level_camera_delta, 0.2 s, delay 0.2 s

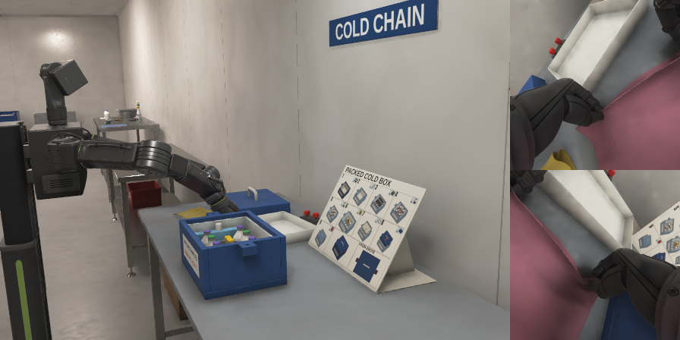R -105 540 1592, -14 97 -20, 97 17 18, 0, tips 13 37 102, 17 47 105, 3 47 105, -10 43 102, -23 45 92. L -123 540 1762, -17 98 -2, -98 -17 -14, 0, tips 13 -34 105, 18 -46 106, 3 -45 105, -11 -40 102, -24 -42 92. Base. Camera 563, -1 18 98, 100 4 0

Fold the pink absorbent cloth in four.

R502504500500501500501t500504498i500497499m500500499r500500500l500500500 L504505501500500500501t500498499i500503499m500501500r500502500l501501500 B500500500
